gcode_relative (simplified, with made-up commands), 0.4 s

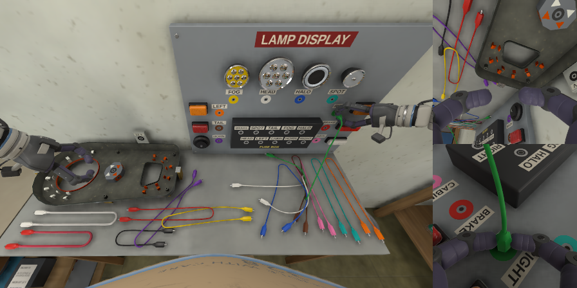R 530 -413 1091, 61 60 -52, 2 64 77, 10, tips 0 -15 130, 0 12 130. L 330 342 1075, 22 -38 -90, 87 50 0, 26, tips 0 22 130, 0 -21 131. Base. Head 0 50. Camera 92 -1 1467, 64 0 -77, 0 -100 0

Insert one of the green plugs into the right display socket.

T1 G91 G1 X-3.8 Y-4.3 Z3.6 A0.0 B0.0 C0.0 S22.9
T1 M100 (thumb) 0.0 -6.3 0.5
T1 M100 (index) 0.0 6.9 1.1
T2 G91 G1 X0.4 Y0.1 Z-0.2 A0.0 B0.0 C0.0 S26.0
M100 (base) -0.3 0.0 0.0
